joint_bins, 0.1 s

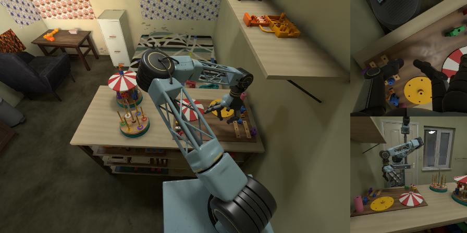R joints -35 68 -77 118 65 77 -127, 547 -157 149, -19 9 -98, 61 79 -5, 23, tips 0 -24 176, 30 125 157, 0 22 178, -30 124 157. Torso joints 535. Camera 15 197 899, 61 -5 -79, -8 -100 0

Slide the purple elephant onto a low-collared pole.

137 129 131 124 124 122 105 39 128 128 128 128 128 128 128 128 128 128 128 128 128
